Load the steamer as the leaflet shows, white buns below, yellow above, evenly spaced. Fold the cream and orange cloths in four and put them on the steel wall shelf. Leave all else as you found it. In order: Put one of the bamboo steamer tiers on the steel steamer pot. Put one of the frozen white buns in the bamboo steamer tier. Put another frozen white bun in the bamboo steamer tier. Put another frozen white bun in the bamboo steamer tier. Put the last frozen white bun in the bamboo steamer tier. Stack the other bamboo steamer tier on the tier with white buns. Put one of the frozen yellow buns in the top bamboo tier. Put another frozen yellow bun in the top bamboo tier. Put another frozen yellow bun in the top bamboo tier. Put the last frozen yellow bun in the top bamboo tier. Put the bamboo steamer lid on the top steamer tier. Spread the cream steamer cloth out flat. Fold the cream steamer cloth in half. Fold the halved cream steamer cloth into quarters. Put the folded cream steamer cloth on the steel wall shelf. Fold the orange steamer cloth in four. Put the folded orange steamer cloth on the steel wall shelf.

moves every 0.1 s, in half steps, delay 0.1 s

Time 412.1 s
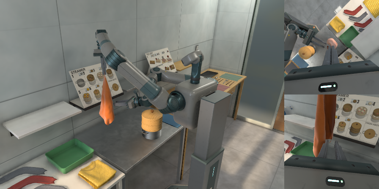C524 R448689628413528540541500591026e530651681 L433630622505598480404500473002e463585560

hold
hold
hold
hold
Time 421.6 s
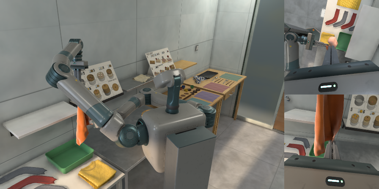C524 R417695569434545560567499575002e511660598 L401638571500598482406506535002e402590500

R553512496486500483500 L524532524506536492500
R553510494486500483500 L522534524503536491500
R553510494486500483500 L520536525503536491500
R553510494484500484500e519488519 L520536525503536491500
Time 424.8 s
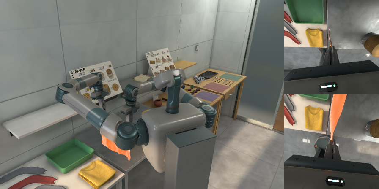C524 R479703566494600505564500577002e543646621 L433699603518597485553503585002e396627532

R521500500493500492500 L519520507503518497500
R515500500 L512510505
hold
hold
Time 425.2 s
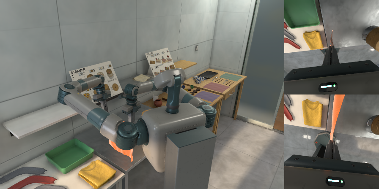C524 R483703566500600500564500577002e545648623 L436703605519597485563500578002e396630535

hold
hold
hold
hold
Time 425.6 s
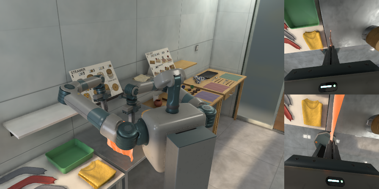C524 R483703566500600500564500577002e545648623 L436703605519597485563500578002e397630535

hold
hold
L503498497500502500500
hold
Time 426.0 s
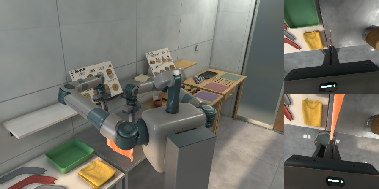C524 R483703566500600500564500577002e545648623 L436703605519597485563500578002e397630535

hold
L504498499500500500500
hold
hold
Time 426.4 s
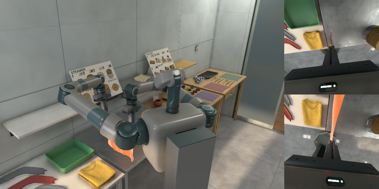C524 R483703566500600500564500577002e545648623 L436703605519597485564500577002e397630535

hold
hold
hold
hold
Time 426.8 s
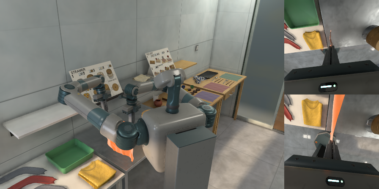C524 R483703566500600500564500577002e545648623 L436703605519597485564500577002e397630535

hold
hold
hold
hold
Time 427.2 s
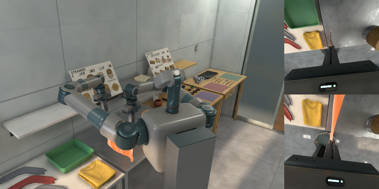C524 R483703566500600500564500577002e545648623 L436703605519597485564500577002e397630535

hold
hold
hold
hold
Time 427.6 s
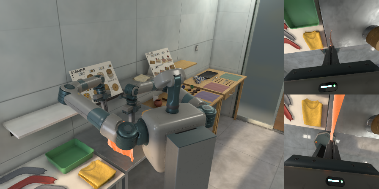C524 R483703566500600500564500577002e545648623 L436703605519597485564500577002e397630535

hold
R508508498 L504508499499500498500
R511520496 L506522500
R518536496 L509538503496500495500
R523546499 L513548508494500495500
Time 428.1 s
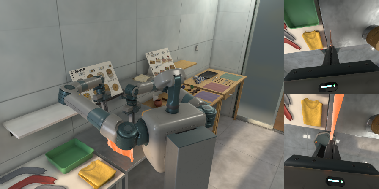C524 R484705566500600500564500577002e545649623 L436705605520597484563500577002e396631535

R527550506 L517550514496502495500e514532531
R529548512 L521550519
R529546520 L525544526
R531542526 L528542529503500503500
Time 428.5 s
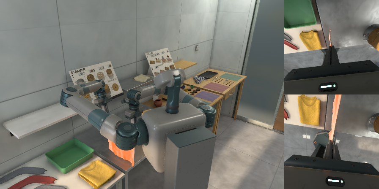C524 R488714567500600500564500577002e550656625 L439715608523596481564500577002e399638541

R531540530 L531538532
R533538532 L532538534
R532536534 L532538534503500503500
R532536534 L530536537e534520542
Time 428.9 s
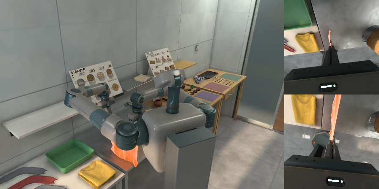C524 R492721572500600500563500577002e556660628 L443721613522596482564500577002e402641545

R532538534 L530536537
R534536533 L530534535
R534536533 L532536534503500503500
R532536534 L532536534
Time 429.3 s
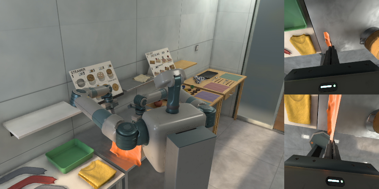C524 R498728579500600500564500577002e564665630 L449728619521596483564500577002e407645552

R532536534 L530536535503500503500
R532536534 L530536535503500503500
R532536534 L530536535
R532538534 L530536535503500503500e546526540
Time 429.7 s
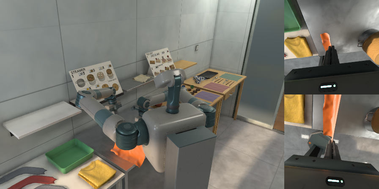C524 R503734585500600500564500577002e574670631 L454735626520597483564500577002e413649558

R532538534502500499500 L530536535e548528539
R531538532503500497500 L530536535503500503500e546530534
R530536535 L529538533e549532535
R529538533503500497500 L529538533503500503500
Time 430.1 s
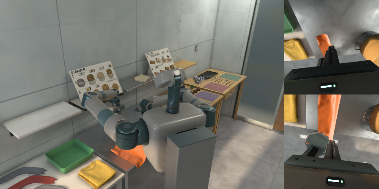C524 R508741591500600501563499577002e582673632 L459741632518597484564500577002e421654564

R530538535503500497500 L527538533505500503500
R531538532 L527536533505500503500
R529534531503500497500 L526534530
R525530526 L523528526503500503500
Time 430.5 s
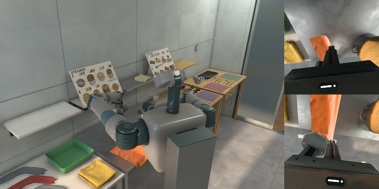C524 R513748597502600502563497577002e588677632 L464748638517597485564500577002e428659569

R519524521 L517524522
R515518514502500499500 L513518515
R509510508 L507508508
hold
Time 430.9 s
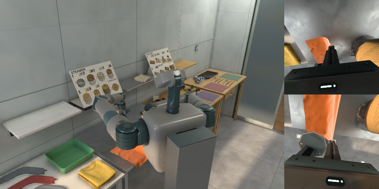C524 R517753602503600503563496577002e593679631 L468753643516598486564500577002e435664572

hold
hold
hold
hold
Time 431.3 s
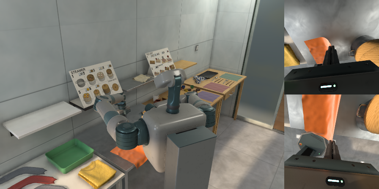C524 R518754602503600504563496577002e594679631 L468754643516598487564500577002e436664573

hold
L499498496
hold
R495498491503500497500 L493500490504500499500
R489500487505500494500 L486502483505500496500
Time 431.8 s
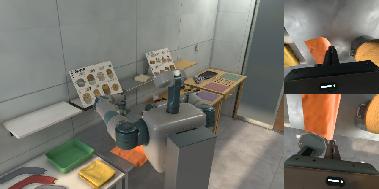C524 R518754602503600504563495577002e594679631 L469754643516598487564500577002e436664573

R481500479508502493500 L480502475508500493500
R474502472510502491500 L475504468510502491500e444494469
R473504469512500490500 L471504463512502490500e436494464
R473504469512500490500 L471504461512502490500e434498458
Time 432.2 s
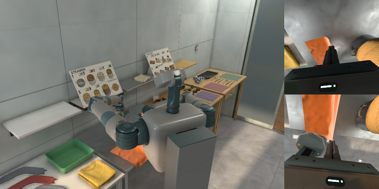C524 R515755599507599508563489577002e587679631 L465755639520598491564494576002e428663569

R473506469512500490500 L473504462512502490500
R473506469512500490500 L474504464512502490500
R476510470512500490500 L474506464511502488500
R476512470512500492500 L474510464511502488500
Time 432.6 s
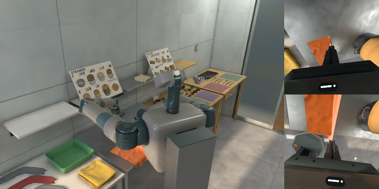C524 R510756594513598515562480576002e573681630 L460756634526597498565485575002e416662561

R478514469512500492500e428494483 L474514464513502489500
R478516471512498492500e421478481 L477516465513506489500
R479516473512496492500e422478479 L477516467514506491500
R479518473512496490500e430492478 L478516469514508491500
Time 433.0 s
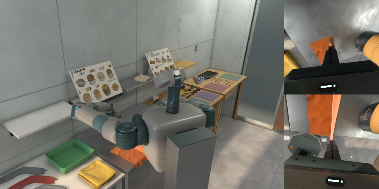C524 R505759589518596522560471574002e560680627 L456759628532595504565475572002e406665551

R481520473510496491500e431494474 L480518469514508491500
R481522474510498493500e428488470 L480522469513508489500
R484524476512496492500e432488471 L480524471513508489500
R484524476512496492500 L480524471514508491500
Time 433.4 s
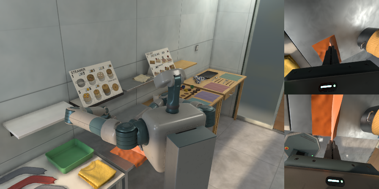C524 R501763584523593530557462573002e544677621 L451763622538592511567464566002e397670540

R484526476510496493500 L483526472516508491500
R485526478510498493500 L483526474516508491500
R487528479510498493500 L483528474517510493500
R487530479509498495500 L484530476515512495500
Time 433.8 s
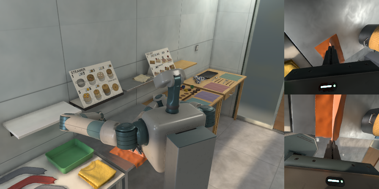C524 R498768581527589536553455572002e534681615 L447768617544588517568455558002e392676531

R487532479509498495500 L485532478516512497500
R488532481509498495500 L487534479516512497500
R486532483509498495500 L487534479516512497500e490530469
R489532485509498495500 L487534479516512497500e493532471
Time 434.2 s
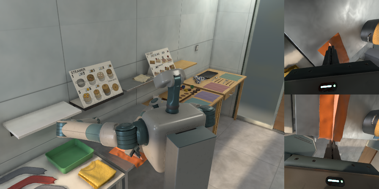C524 R496774578530586540551450570002e529684610 L445774614547586521570449550002e390680526

R491530484507498496500 L488532481514512498500
R491526486507498496500 L488528483514510498500
R494522489505500496500 L493522485510510497500
R495516491505500496500 L494516489508506498500
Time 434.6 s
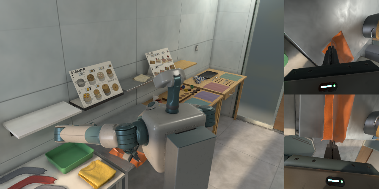C524 R494779575532584544549445568002e524689605 L442779611550583525573444540002e388685521

L498508494
L501504497503502501500
hold
hold
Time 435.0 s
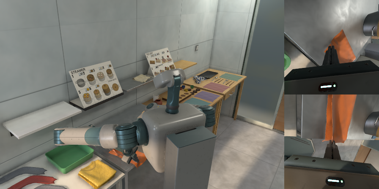C524 R493781575534582546548443567002e522691602 L441781610551582526573443537002e388688518

L504496499
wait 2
L501496497
L501492496
L499490492
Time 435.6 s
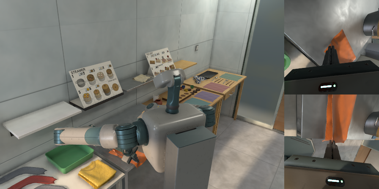C524 R493781574533582546548443567002e522691602 L441781610551582526573443537002e388688519

L499490490
L498496488
L498502488
L498504488
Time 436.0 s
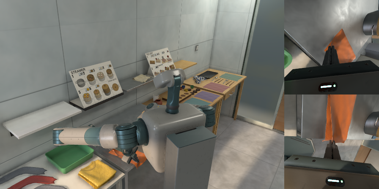C524 R493781574533582546548443567002e522691602 L441780609551582526573443537002e387687517

L499504492
hold
hold
hold
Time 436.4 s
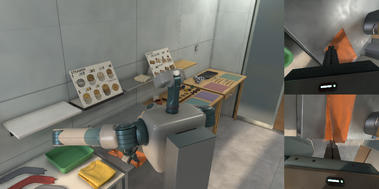C524 R493781574533582546548443567002e522691602 L440781607551582526573443537002e387688516

R502500499501500502514 L502498499500500500514
hold
hold
hold
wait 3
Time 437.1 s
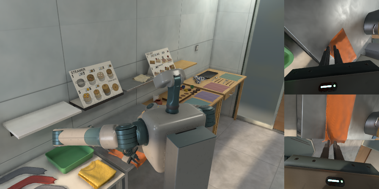C524 R493781575533583546548444567016e522691602 L440781607551582526573443537016e387688516

hold
R498490492 L494488494
R493480483499500498500 L483476486
R485468473 L472460479499496503500
R482460468 L467450475495492504500e480458475
R481454466493504504500 L469442474490484509500
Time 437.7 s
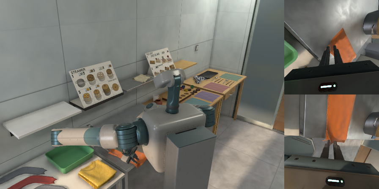C524 R491778572534582546548443567016e519689600 L437777605550582526573443538016e384684512

R484450469487506511500 L475438474485478513500
R493450479482512516500 L489442478483472514500
R503452489481514519500e535460545 L500450481484466509500
R515460502481518519500e545446555 L510460484485464507500
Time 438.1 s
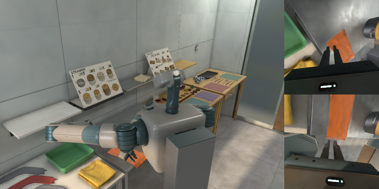C524 R488769567530588538555452569016e522685604 L432767601541588526570452552016e381673509

R523468514483520520500e556454558 L514466485489462506500
R530476522485522519500 L517468486489462506500
R534480529485522519500 L519470486489460506500
R536480533485522519500 L521468487489460506500
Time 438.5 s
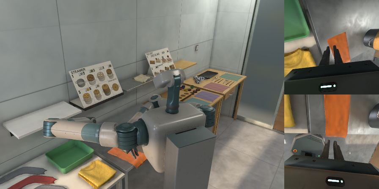C524 R491764569523593527566465566016e529679612 L434762599533590528559458568016e380668509

R536480533485524519500 L523470486491460505500
R536480533485524519500 L521468487491462505500e505476517
R536480533485522519500 L520470485491462505500e506478519
R536480533485522519500 L520468485491462505500e507476523
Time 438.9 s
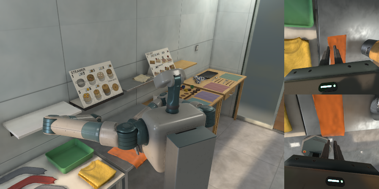C524 R498761575513598514579481558016e551677624 L437756597522593529540464584016e380662511

R536482533487522519500e612516536 L522472485489460506500
R536480533487522519500e614520529 L520468485489460506500
R534480533487522519500 L520470485490460503500
R531480530486522517500 L519472486490464503500
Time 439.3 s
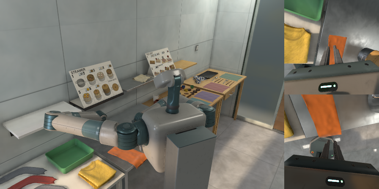C524 R503758580504600506587493549016e566679628 L440752594513595528522470593016e381659513

R527482527488520516500 L516474484492468502500
R523486520492514513500 L513478488493474504500
R517490515493510511500 L512484490495482504500
R511494509495506506500 L509490495497490503500
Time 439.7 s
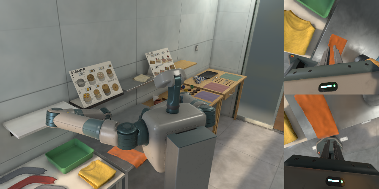C524 R507755586494600499592506538016e583680631 L443747592506597525503474597016e382657517

R506496505
hold
hold
hold
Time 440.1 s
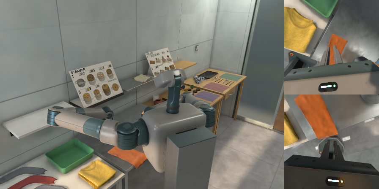C524 R509754587492600497593509535016e587680631 L444746592504597524499476597016e383656519

L501498497
hold
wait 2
B498498503
B494491510
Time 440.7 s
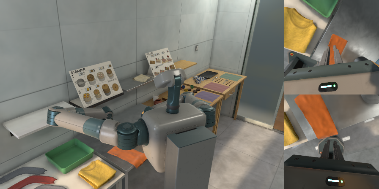C524 R509754587492600497593509535016e587680631 L444746592504597524499476597016e383656518

L501498497 B487480521
B481470532
B476461541
B471454549
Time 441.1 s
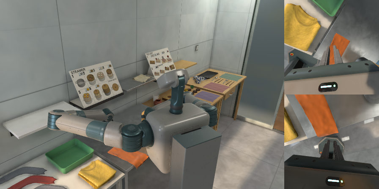C524 R511754583493600496591508541016e588680632 L446747584503597524493476597016e390656508

B468448555
B467445558
B467444559
B467446558
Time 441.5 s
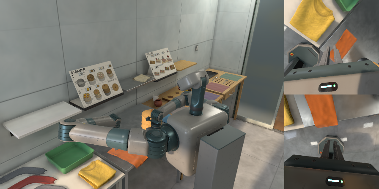C524 R522754575493600495583509555016e589680635 L457746565498597525478476594016e414656481

B469449555
B472455549
B477462541
B482471531
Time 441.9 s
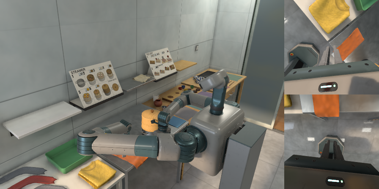C524 R534754568494600494573509568016e589680639 L471746548494597524463476590016e442656457

B487480521
B494491510
hold
hold
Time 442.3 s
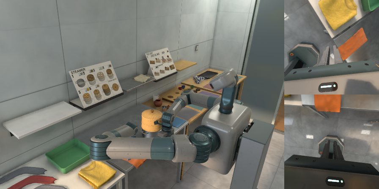C524 R539754566494600493568509572016e590680640 L478746542492597523457476587016e455656450

hold
hold
hold
hold
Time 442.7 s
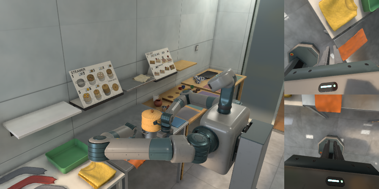C524 R538754566494600494568508572016e589680640 L477747542493597523457476587016e455656449

hold
hold
hold
hold
